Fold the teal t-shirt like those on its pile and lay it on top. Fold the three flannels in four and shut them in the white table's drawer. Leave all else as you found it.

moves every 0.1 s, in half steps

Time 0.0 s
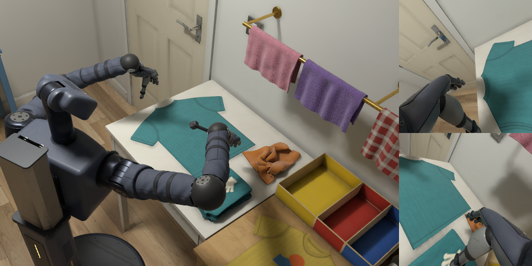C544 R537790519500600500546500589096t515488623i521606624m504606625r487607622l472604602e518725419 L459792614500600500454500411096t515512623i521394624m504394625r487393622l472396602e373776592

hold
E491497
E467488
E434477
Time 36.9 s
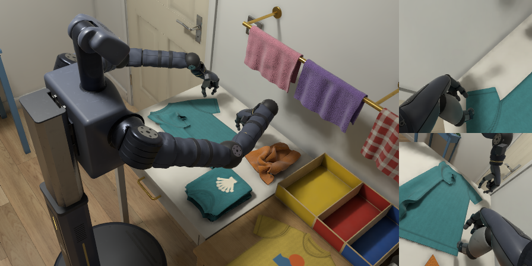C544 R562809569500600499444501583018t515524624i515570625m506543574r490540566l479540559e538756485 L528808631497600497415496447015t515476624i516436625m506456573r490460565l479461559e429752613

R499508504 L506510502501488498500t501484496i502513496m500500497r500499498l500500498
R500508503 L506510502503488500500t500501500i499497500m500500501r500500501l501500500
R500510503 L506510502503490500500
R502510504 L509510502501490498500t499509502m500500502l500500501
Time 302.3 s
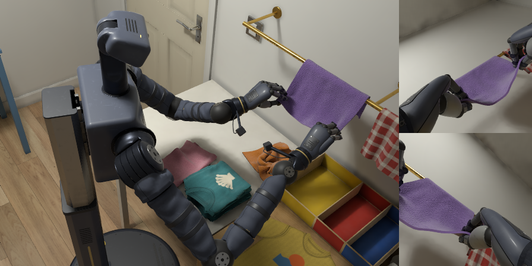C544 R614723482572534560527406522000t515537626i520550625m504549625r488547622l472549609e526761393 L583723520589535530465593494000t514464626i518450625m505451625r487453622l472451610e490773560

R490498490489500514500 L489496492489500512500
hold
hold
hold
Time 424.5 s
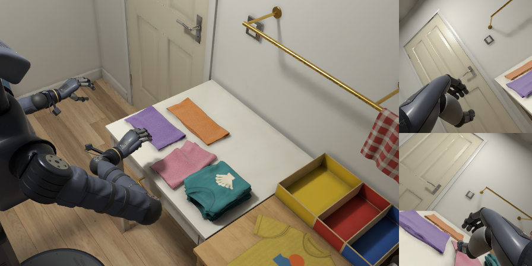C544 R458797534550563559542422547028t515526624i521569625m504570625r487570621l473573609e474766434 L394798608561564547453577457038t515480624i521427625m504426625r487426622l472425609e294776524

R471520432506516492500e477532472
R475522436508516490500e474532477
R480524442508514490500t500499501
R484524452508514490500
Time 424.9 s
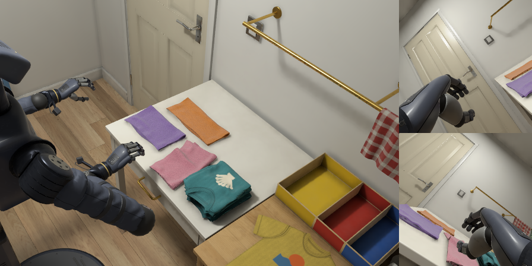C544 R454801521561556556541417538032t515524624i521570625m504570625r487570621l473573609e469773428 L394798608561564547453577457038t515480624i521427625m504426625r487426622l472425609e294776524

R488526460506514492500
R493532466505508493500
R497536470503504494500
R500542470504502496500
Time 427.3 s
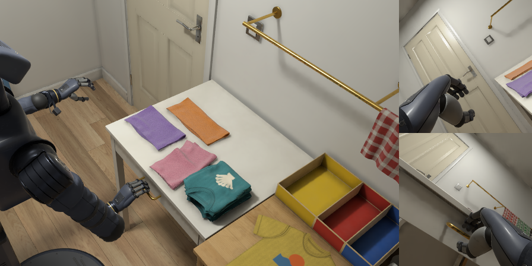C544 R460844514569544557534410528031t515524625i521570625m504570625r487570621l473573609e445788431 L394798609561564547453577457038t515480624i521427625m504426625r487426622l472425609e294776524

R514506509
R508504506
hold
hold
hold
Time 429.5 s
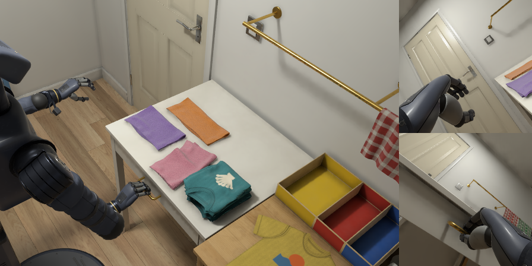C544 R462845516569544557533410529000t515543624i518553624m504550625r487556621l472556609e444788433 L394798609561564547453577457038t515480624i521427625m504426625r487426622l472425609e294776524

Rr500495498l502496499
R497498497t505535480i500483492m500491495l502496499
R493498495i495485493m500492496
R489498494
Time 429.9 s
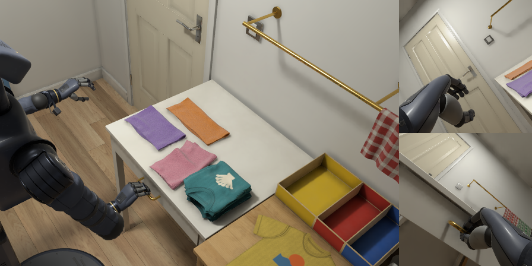C544 R461845515570544557533410529000t515543623i520553624m504549624r487554621l472557610e444788433 L394798609561564547453577457038t515480624i521427625m504426625r487426622l472425609e294776524

R488496489
R488496489
R489496491
R489496491
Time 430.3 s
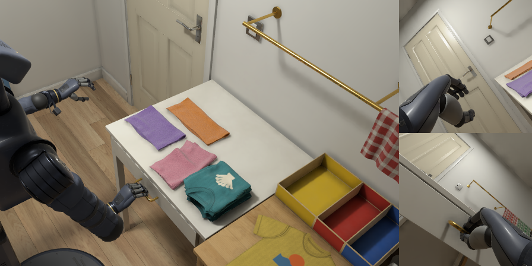C544 R459845514570544557533410529000t515543623i520553624m504549625r487554621l472557610e444788432 L394798609561564547453577457038t515480624i521427625m504426625r487426622l472425609e294776524

R489496491
R491496490
R489496488
R491496490i500484492m500494496l502494498
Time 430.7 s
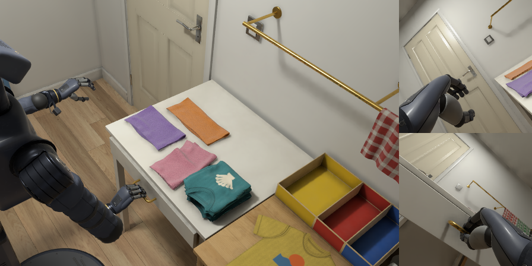C544 R457845512569544557533410529000t515543623i520553624m504549625r487554621l472557610e444789430 L394798609561564547453577457038t515480624i521427625m504426625r487426622l472425609e294776524

hold
hold
hold
R496496496t505535480i501483492m501492496r501496499l501497499
R491496490
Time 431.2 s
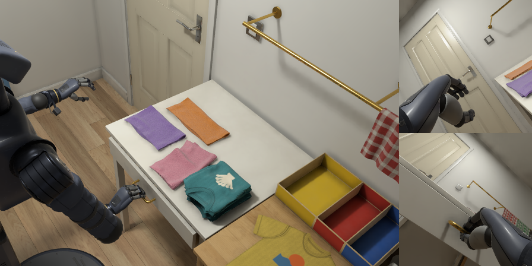C544 R457845512570544557533410529000t515543623i520552624m504549624r487554621l472557610e443789430 L394798609561564547453577457038t515480624i521427625m504426625r487426622l472425609e294776524

R484496485
R477496480
R471496477501500501500
R467496476
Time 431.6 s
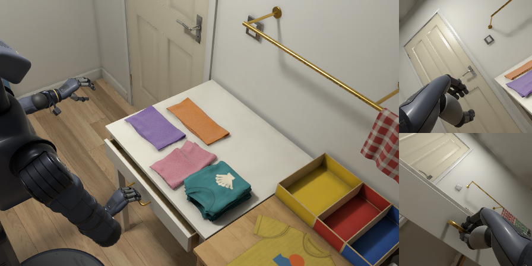C544 R453845508570544556533410529000t516544623i524552624m504548624r488553621l473557609e442789427 L394798609561564547453577457038t515480624i521427625m504426625r487426622l472425609e294776524

R465496473
R463496471
R463496471
R463496471
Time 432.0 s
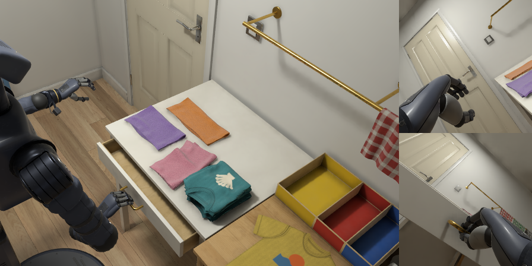C544 R445845502570545556533410529000t516544623i524552624m504548624r488553621l473557609e440791424 L394798609561564547453577457038t515480624i521427625m504426625r487426622l472425609e294776524

R466496471
R466496471
R463496471
R463496471
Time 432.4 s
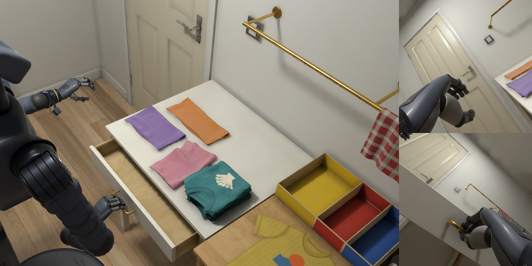C544 R438845496570545556534410529000t516544623i524552624m504548624r488553621l473557609e437792421 L394798609561564547453577457038t515480624i521427625m504426625r487426622l472425609e294776524

R465496470
R466496471
R465496470
R465496470
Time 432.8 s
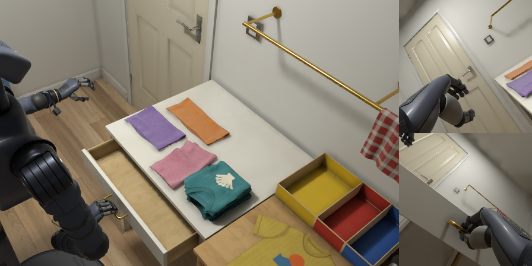C544 R431845491569545556533410529000t516544623i524552624m504548624r488553621l473557609e434793418 L394798609561564547453577457038t515480624i521427625m504426625r487426622l472425609e294776524

R465496470
R465496470
R466496471i496485493m501493496r500496498l500497499
R470496473
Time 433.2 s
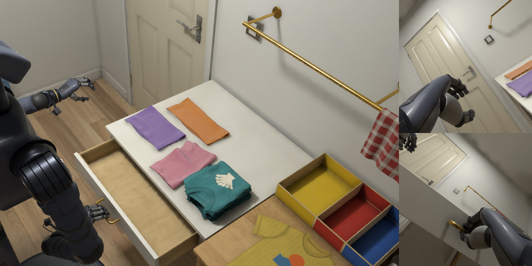C544 R424845485569545557533410530000t516544623i519552624m505548624r487553621l473557609e430794415 L394798609561564547453577457038t515480624i521427625m504426625r487426622l472425609e294776524

R478496479
R488496487i502483492
R496496493503500500500
hold
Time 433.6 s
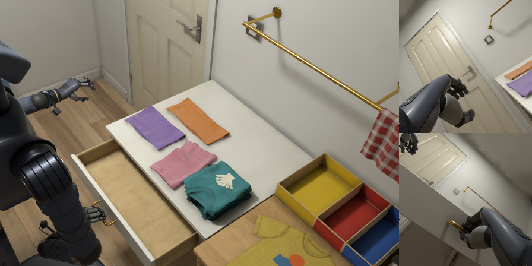C544 R422846484569544557533410530000t517544623i524552624m505547624r487552621l473557609e429794414 L394798609561564547453577457038t515480624i521427625m504426625r487426622l472425609e294776524

hold
R496496496
R493496493r501497499
R489494491
R489494491
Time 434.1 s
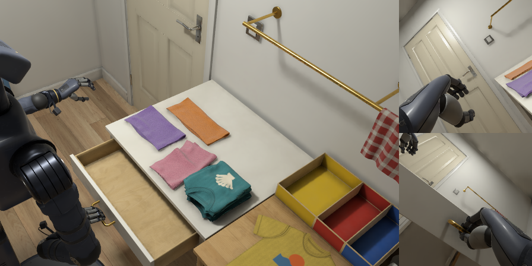C544 R421846483569544557533410530000t517544623i524551624m505547624r488552621l473557609e428794413 L394798609561564547453577457038t515480624i521427625m504426625r487426622l472425609e294776524

R488496489e491500487
R488496489e488500484
R488494489e489500485
R489494491e492500488
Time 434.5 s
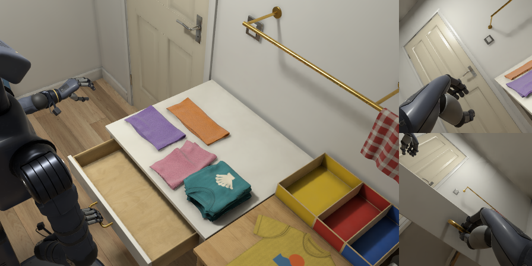C544 R419846481569544557533410530000t517544623i524551624m505547624r488552621l473557609e426794411 L394798609561564547453577457038t515480624i521427625m504426625r487426622l472425609e294776524

R489496491e492500488
R488496489e492500488
R488494489e492500488
R488494489e492498488
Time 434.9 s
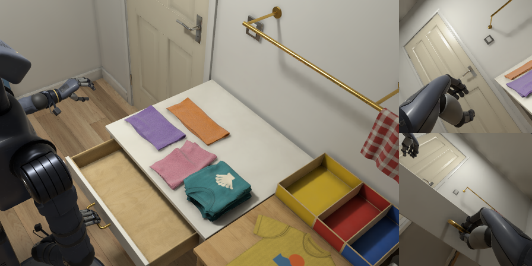C544 R417846480569544557533410530000t517544623i524551624m505547624r488552621l473557609e424794409 L394798609561564547453577457038t515480624i521427625m504426625r487426622l472425609e294776524

R489496491e491498490
R489496491e491500490
R488494489e492500488
R488494489e492498488
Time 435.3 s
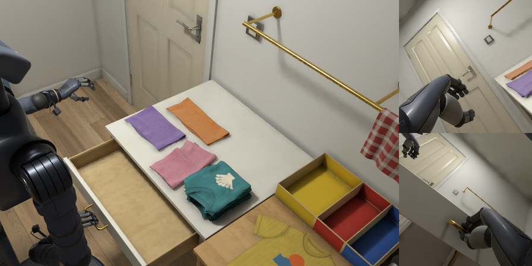C544 R415846478569544557533410530000t517544623i524551624m505547624r488552621l473557609e422795407 L394798609561564547453577457038t515480624i521427625m504426625r487426622l472425609e294776524

R488496489e491498490
R488496489e491500490
R488494489e492500488
R491494490e492498488
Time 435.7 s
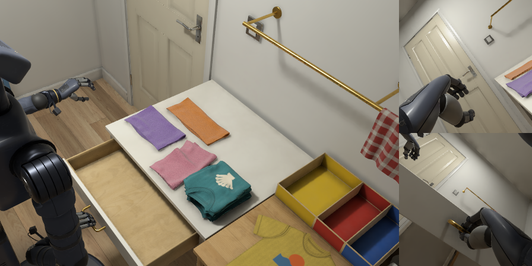C544 R413846477569544557533410530000t517544623i524551624m505547624r488552621l473557609e420795405 L394798609561564547453577457038t515480624i521427625m504426625r487426622l472425609e294776524

R491496490e491498490
R488496489e491498490
R488494489e491498490
R489494488e491498490
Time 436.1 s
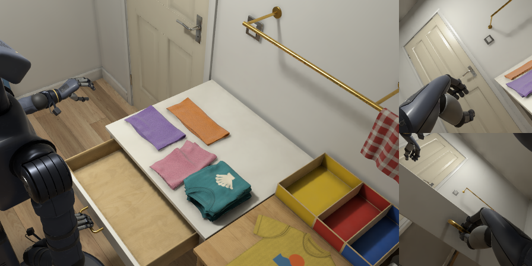C544 R411846475569544557533410530000t517544623i524551624m505547624r488552621l473557609e418794404 L394798609561564547453577457038t515480624i521427625m504426625r487426622l472425609e294776524

R491496490
R491496490
R492494491
hold
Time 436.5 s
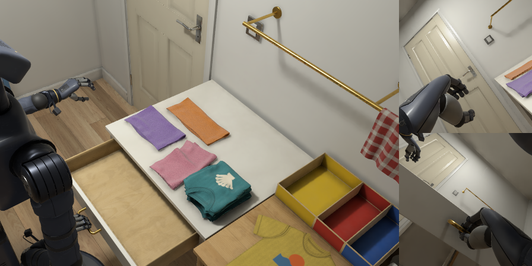C544 R410846474569544557533410530000t517544623i524551624m505547624r488552621l473557609e416794403 L394798609561564547453577457038t515480624i521427625m504426625r487426622l472425609e294776524

hold
R500500500500500500500
hold
hold
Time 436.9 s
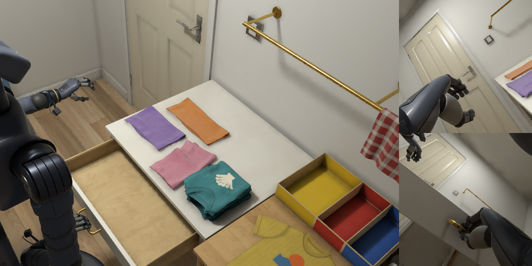C544 R410846474570544557532410530000t517545623i524552624m505547624r488552621l473558609e416794403 L394798609561564547453577457038t515480624i521427625m504426625r487426622l472425609e294776524

Rt504533480i495483491l501496499
hold
Rt502520491i497490496m500496498r500498499l501498499
Rt501502500i501499500m500499500r500499500l500499500
Rt500499500i502501500m500501500r500501500l500501500
Rt500498500i502502500m500503500r500503500l500503500
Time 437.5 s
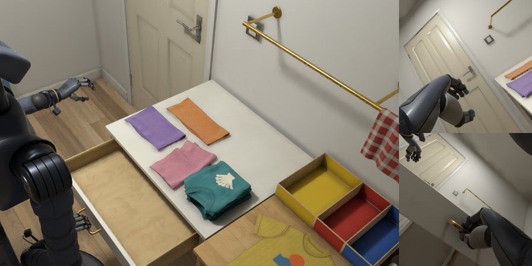C544 R410846474569544557533410530000t517543624i524553625m505547624r488552621l474558609e416794403 L394798609561564547453577457038t515480624i521427625m504426625r487426622l472425609e294776524

Rt500497499i501503499m500504499r500505500l500504500
Rt499493500i501507500m500510501r500508500l499507500
Rt499481500i499515501m500516501r500515500l499511500
Rt499480501i498518501m500519501r500512500l500510500
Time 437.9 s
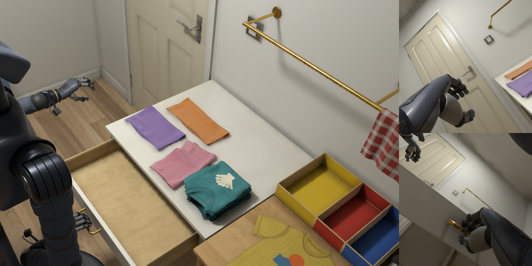C544 R410845474569544557533410530011t516534624i525562625m505558624r488562621l473567609e416794403 L394798609561564547453577457038t515480624i521427625m504426625r487426622l472425609e294776524

Ri498512501m499515501r500511501l500510500
Ri497505500m499509501r500507501
Rr500505500l499503500
hold
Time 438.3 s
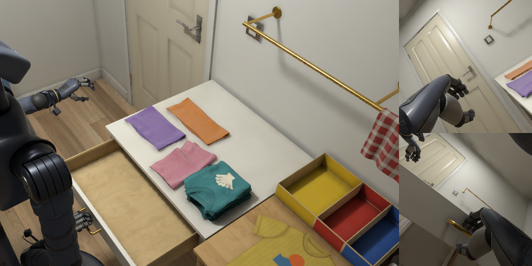C544 R410846474569544557533410530039t516520624i522573625m504573625r488574622l473576609e416794403 L394798609561564547453577457038t515480624i521427625m504426625r487426622l472425609e294776524

hold
hold
Ri500501500
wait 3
R512498484501500501500e507496478
R526496466e512492457
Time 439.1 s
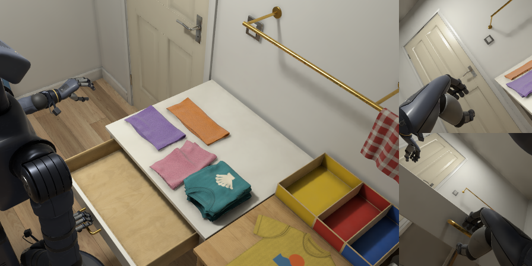C544 R411845473569544557533410529040t515520624i521574625m504574625r488575621l472576610e417794401 L394798609561564547453577457038t515480624i521427625m504426625r487426622l472425609e294776524

R532496458e514488450
R532498458e511486452
R535498455e507484448
R536498454e511484450
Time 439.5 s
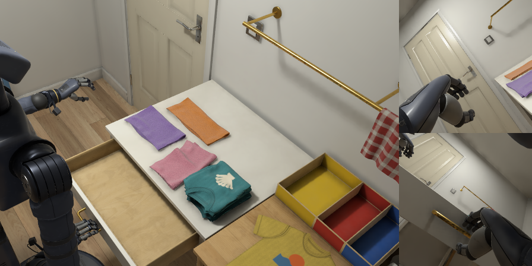C544 R418845463569545557534411529040t515520624i521574625m504574625r488575621l472576610e419791390 L394798608561564547453577457038t515480624i521427625m504426625r487426622l472425609e294776524

R533496456
R529494460
R521488470498496504500
R515478478494490508500
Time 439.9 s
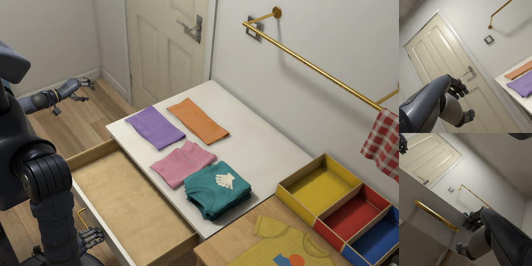C544 R424843455568546558534411530040t515520624i521574625m504574625r488575621l472576610e425787382 L394798609561564547453577457038t515480624i521427625m504426625r487426622l472425609e294776524

R511468482492488510500
R508460485492488510500
R506454489492488510500
R505452493491488511500
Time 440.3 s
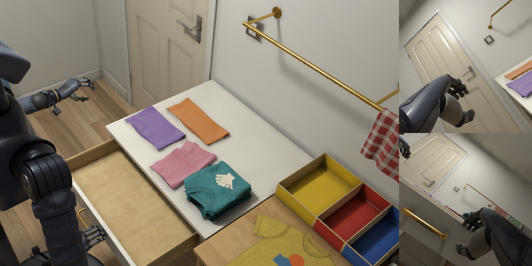C544 R426835452558555560538416539040t515520624i521574625m504574625r488575621l472576610e435780372 L394798608561564547453577457038t515480624i521427625m504426625r487426622l472425609e294776524

R507450499489484512500
R508450503484482512500
R512450508481480512500
R515450511482480513500
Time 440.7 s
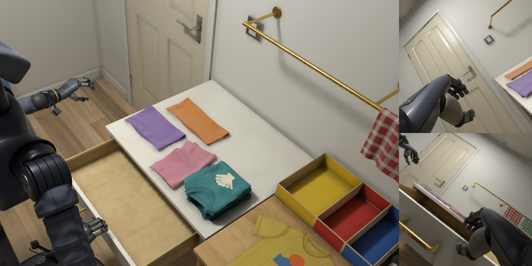C544 R427826452547565560540424551040t515520624i521574625m504574625r488575621l472576610e446769364 L394798609561564547453577457038t515480624i521427625m504426625r487426622l472425609e294776524

R516446515482480513500
R519444518482480513500
R522442521482480513500
R521444524484482512500
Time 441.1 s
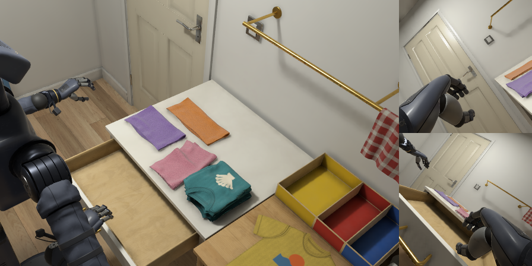C544 R430814456529579554538438569040t515520624i521574625m504574625r488575621l472576610e457756360 L394798609561564547453577457038t515480624i521427625m504426625r487426622l472425609e294776524

R513464515490490507500
R504488504
hold
hold
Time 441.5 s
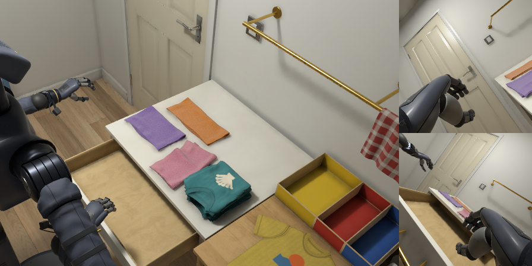C544 R432809458524582552536443574040t515520624i521574625m504574625r488575621l472576610e460751359 L394798609561564547453577457038t515480624i521427625m504426625r487426622l472425609e294776524

R500500500
B501500500
B509500500
B524500500
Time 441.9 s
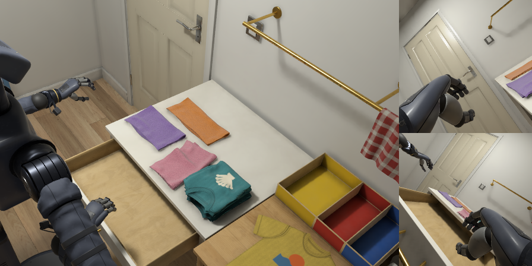C544 R432809459525582552536442573040t515520624i521574625m504574625r488575621l472576610e461751360 L395797609561564547453577457038t515480624i521427625m504426625r487426622l472425609e295776525

B539500500
B548500500
B549500500
R500500500500498500500 B542500500
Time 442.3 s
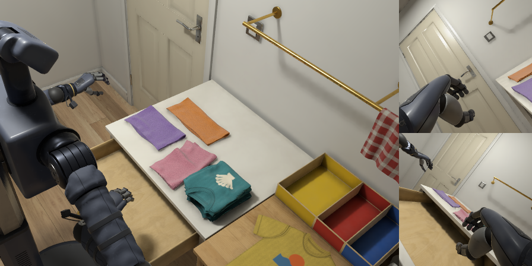C544 R448809471524582552536443574040t515520624i521574625m504574625r488575621l472576610e475751372 L410798622561564547452577457038t515480624i521427625m504426625r487426622l472425609e310776537

B528500500
B512500500
hold
hold
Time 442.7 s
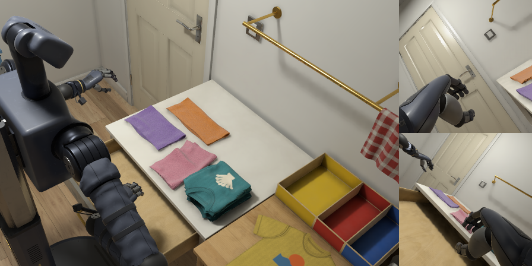C544 R453809476524582552536443574040t515520624i521574625m504574625r488575621l472576610e481751376 L415798626561564547453577457038t515480624i521427625m504426625r487426622l472425609e316776541

hold
hold
hold
hold
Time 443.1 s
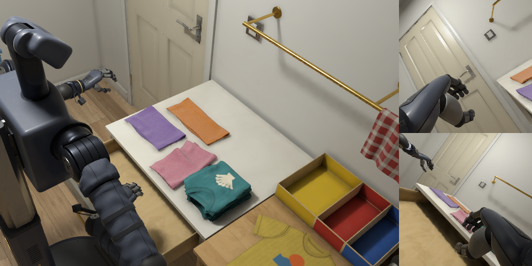C544 R453809476524582552536443574040t515520624i521574625m504574625r488575621l472576610e481751376 L415798626561564547453577457038t515480624i521427625m504426625r487426622l472425609e315776541

hold
hold
hold
R511492539494492500500t500495500i500505500m500505500r500505500l500505500 L524500500498512507500t500506500i500494500m500494500r500494500l500494500
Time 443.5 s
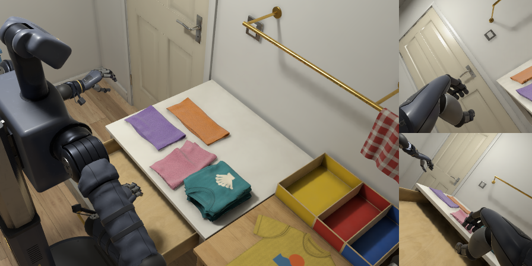C544 R453809476524582552536443574040t515520624i521574625m504574625r488575621l472576610e481751376 L415798626561564547453577457038t515480624i521427625m504426625r487426622l472425609e315776541

R518484576490482501500t500489500i500511500m500512500r500512500l500512500 L545498497498524513500t500512500i500488500m500488500r500488500l500487500
R520480593489478502500r500510500 L554498497496528517500
R518482592487478501500r500506500 L554502497496528517500
R517482587487478501500e541522563 L551500494498530518500
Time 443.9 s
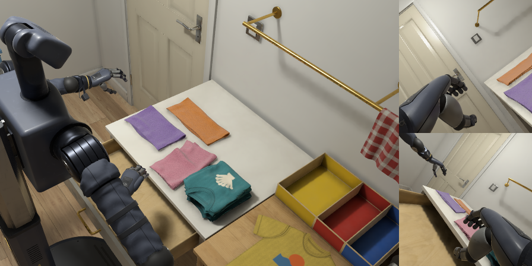C544 R456806493516586548525450583061t515509624i521585625m504585625r487585621l472589609e486756385 L426798625561571534437570466061t515491624i521415625m504415625r487415622l472412609e315765561

R517484582489478502500l500501499e546516572 L550498493496530517500
R516486580489478502500l500502499e549508577 L550498493496528517500
R516488580489480502500 L549500491496528517500
R513490574489480502500l499503499 L543500491498528515500
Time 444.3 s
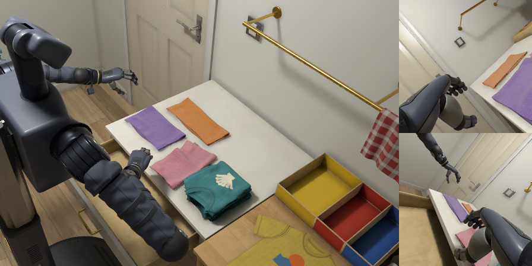C544 R460803511508590542511457590062t515508624i521585625m504586625r487586621l473587610e496758401 L437798622557580519423560480062t515492624i521415625m504415625r487414622l472412609e322749581

R510492564489482502500l499502499 L537500490498526515500
R507492561490482501500 L537500488496524514500
R508492563490482501500 L537500488496524514500e551464538
R508494566489480502500l499503499 L538502485498526515500e554472532
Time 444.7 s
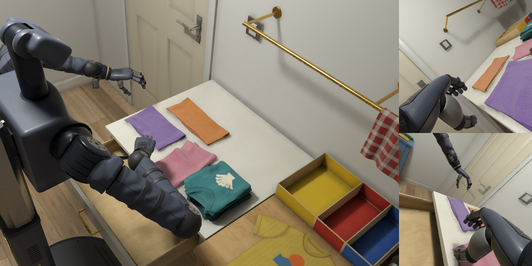C544 R461802525502594535498465594062t515508624i521585625m504586625r487586621l473586610e505755418 L445799620551586508414551494062t515492624i521415625m504415625r487414622l472412609e332738592

R508494566487480501500 L538504482496528517500e557474530
R505496565487480501500 L539502481496530517500
R503498562489478502500 L538502479498530518500
R503498560489478502500l499504499 L535502476499528517500
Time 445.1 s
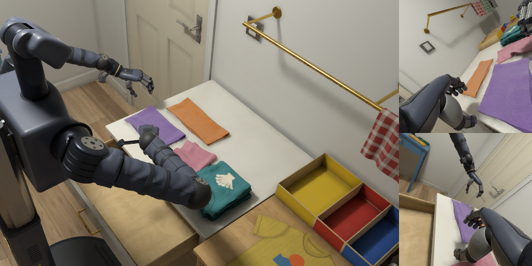C544 R462801539496596526483474595062t515508624i521585625m504586625r487586621l473585610e511746437 L453800615540592496409540512062t515492624i521415625m504415625r487414622l472412609e345733598

R501498558490480498500 L532502473502526514500
R500500557492482497500 L531504472506526513500
R497502554492482497500l500502499 L531506472509526513500
R499504552490482495500e492434586 L531508472509526513500
